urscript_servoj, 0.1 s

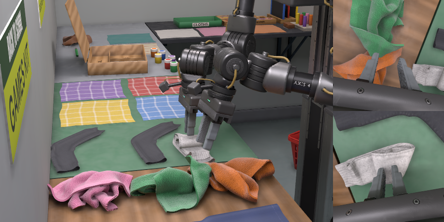R joints 6 -5 -43 91 -17 -96 56, 359 20 856, 7 0 -100, 7 -100 0, 14. L joints -9 18 -27 123 30 -92 8, 376 246 916, 31 3 -95, 10 -99 0, 37. Torso joints 931. Base. Camera 705 1404 1437, -18 -92 -34, -98 20 -1
servoj([0.1128, -0.0826, -0.7502, 1.5911, -0.2978, -1.6764, 0.9825]) # right
rq_move(223) # right
servoj([-0.1583, 0.3130, -0.4651, 2.1428, 0.5183, -1.5982, 0.1350]) # left
rq_move(168) # left
set_torso([0.931])
set_base([0.000, 0.000, 0.0000])

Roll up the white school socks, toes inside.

servoj([0.1175, -0.0954, -0.7492, 1.5782, -0.2887, -1.6830, 0.9909]) # right
rq_move(163) # right
servoj([-0.1584, 0.3121, -0.4640, 2.1424, 0.5186, -1.5980, 0.1333]) # left
set_base([0.000, 0.000, -0.0005])
